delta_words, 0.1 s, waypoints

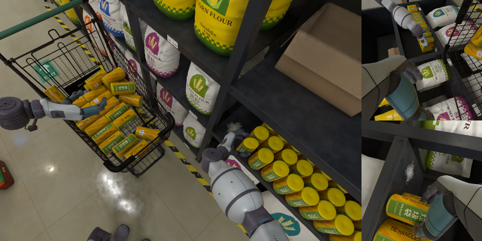R 339 877 308, 91 40 -5, 4 3 100, 51, tips 21 23 153, 30 95 155, 5 94 155. L -355 643 427, 36 39 84, -91 -2 40, 90, tips 22 -3 153, 30 -113 155, 5 -114 154. Base. Camera 1675, 1 89 46, 100 -2 0

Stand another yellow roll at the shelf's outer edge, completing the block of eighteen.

R right 9 down 7 near 1 tipaway 0 close 15t500523495i500488498m500490498 L right 0 tipaway 0 open 1t500500500i500500500 B500500500
